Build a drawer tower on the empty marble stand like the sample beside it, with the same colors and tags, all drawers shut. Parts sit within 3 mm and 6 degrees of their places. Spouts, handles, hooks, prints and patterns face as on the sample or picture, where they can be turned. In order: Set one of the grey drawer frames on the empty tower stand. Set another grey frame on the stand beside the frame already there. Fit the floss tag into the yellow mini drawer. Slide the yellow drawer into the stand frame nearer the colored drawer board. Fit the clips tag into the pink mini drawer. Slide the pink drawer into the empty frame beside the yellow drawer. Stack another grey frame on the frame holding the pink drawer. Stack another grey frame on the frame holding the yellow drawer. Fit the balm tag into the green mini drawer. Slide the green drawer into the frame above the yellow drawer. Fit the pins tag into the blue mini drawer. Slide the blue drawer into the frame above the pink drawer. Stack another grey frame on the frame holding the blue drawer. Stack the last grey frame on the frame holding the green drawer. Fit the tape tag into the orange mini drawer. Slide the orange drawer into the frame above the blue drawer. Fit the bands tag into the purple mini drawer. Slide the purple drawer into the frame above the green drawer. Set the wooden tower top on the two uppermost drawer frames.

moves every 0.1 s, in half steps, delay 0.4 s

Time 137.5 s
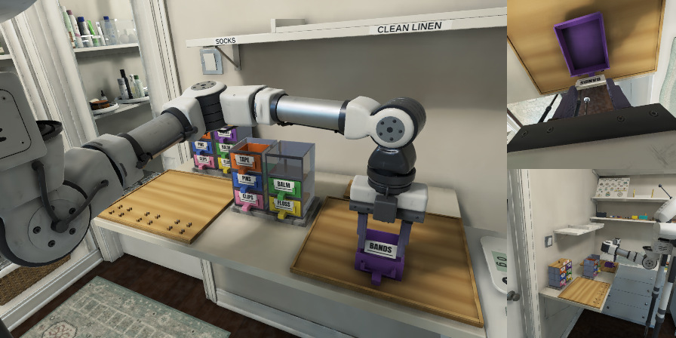C525 R549591352501600501589500455053e473532402

R500530502
R500526500e500520502
R500520500
R500512500500500502510
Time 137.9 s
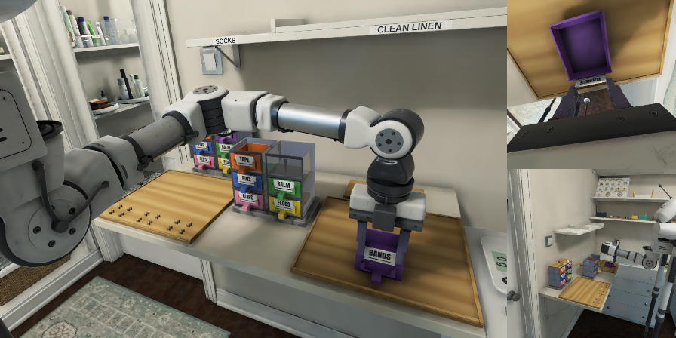C525 R550596352500600500589500455053e473534402

R500502500500500500509
hold
hold
hold
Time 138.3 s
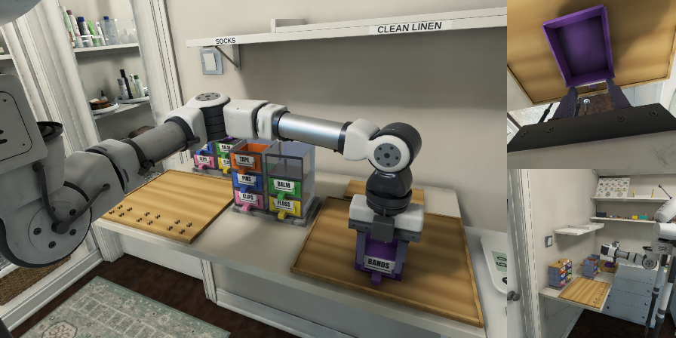C525 R550601353500600500589500455053e473537403

hold
R496500493
R493502487500500500466
R495510487
R496518493
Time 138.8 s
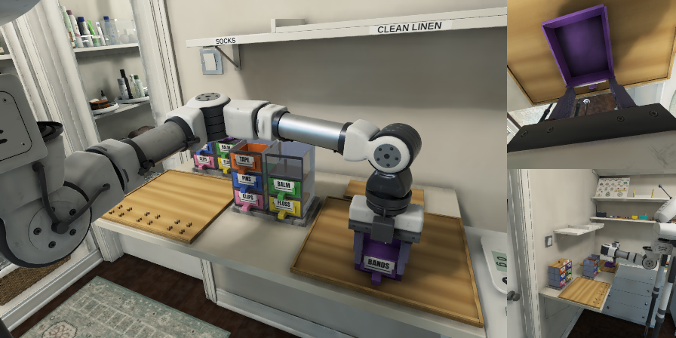C525 R550601353501600500589500455062e473538403

R500526498
R500530502
R502528501
R500522502
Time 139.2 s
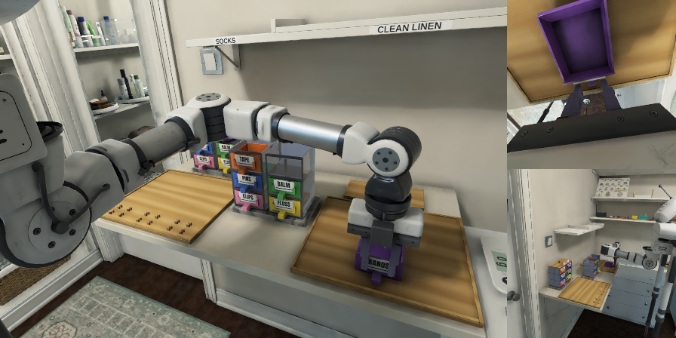C525 R549602351501600501589500455028e473538402

hold
R500504500
hold
R500500500500500500472
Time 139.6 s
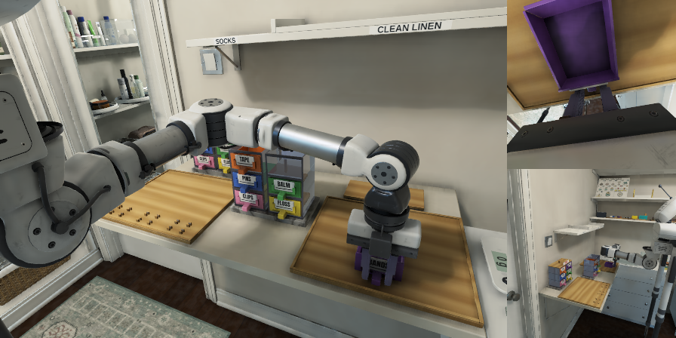C525 R549608351500600500589500455028e474540402

hold
hold
R500500500
hold
hold
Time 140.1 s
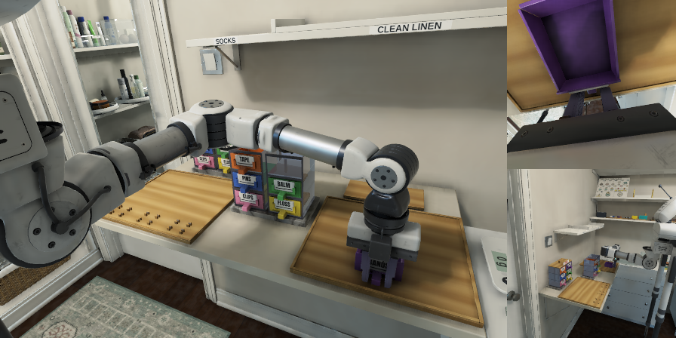C525 R549609351501600500589500455028e474541402

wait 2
R498490500
R493478504
R478466512
R458460521
R438454530
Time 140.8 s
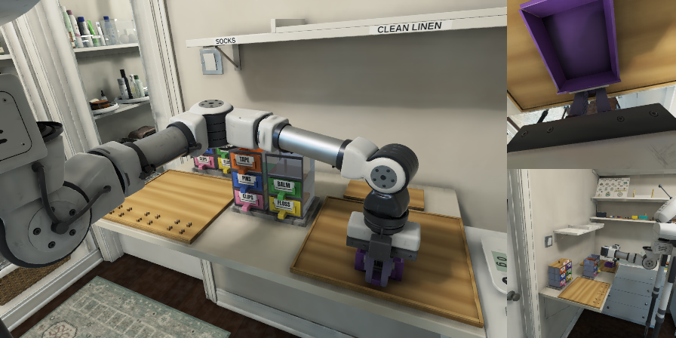C525 R549609351500600500589500455015e474541403

R425448538
R418444541
R414444542
R414446542
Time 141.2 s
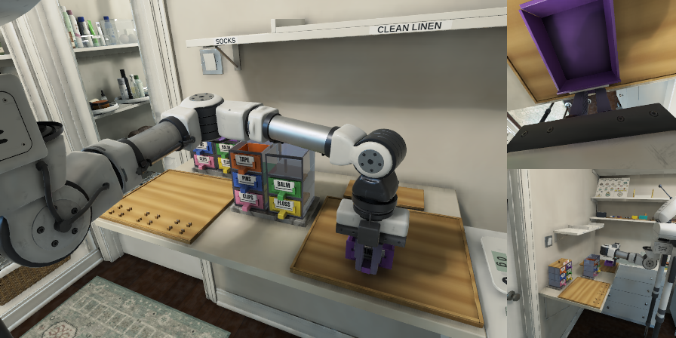C525 R541601355501600500589499455015e466536407

R414446542
R414448544
R413452549
R416460552e396496506
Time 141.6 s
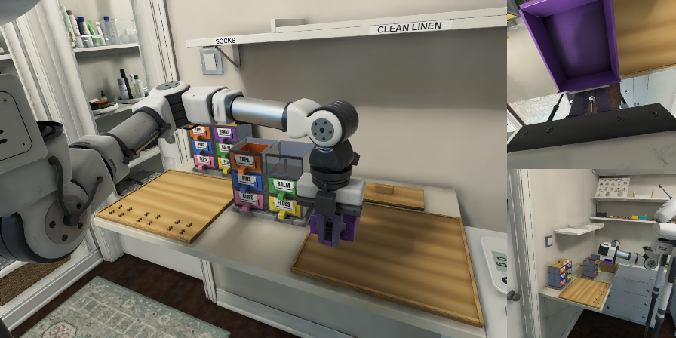C525 R524590363501600500589499455015e447530413

R425468554e403504502
R441480546
R461488535
R482494517
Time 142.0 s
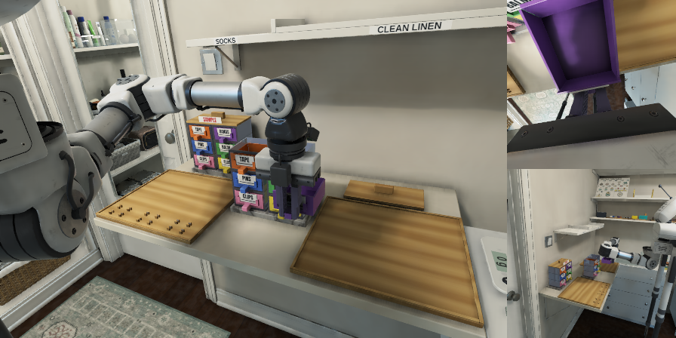C525 R509581371501600500589499455015e431527415

hold
hold
hold
R505500511
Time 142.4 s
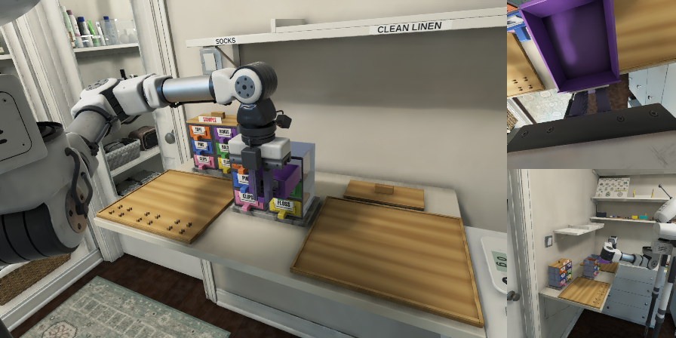C525 R498577380501600500589500455015e415528415

R510500524
R516500531
R520500536
R525502551502500500500
R533502566
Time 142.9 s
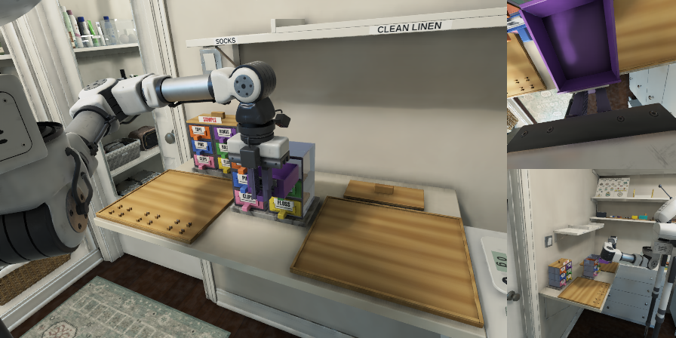C525 R498577381500600500589500455015e414528415

R534502570
R533500564
R525500549
R520500536
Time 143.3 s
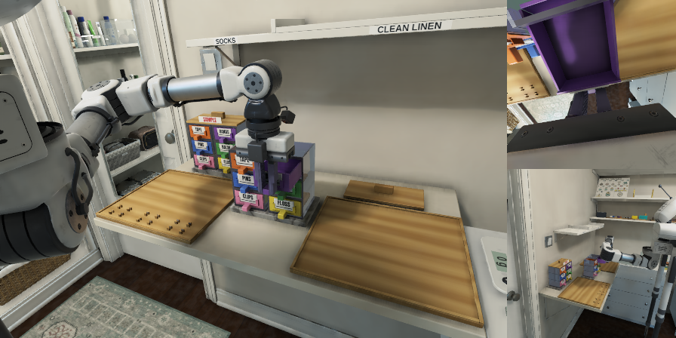C525 R502577389500600500589500455015e415529415

R510502522
R505502511500500500515
hold
hold
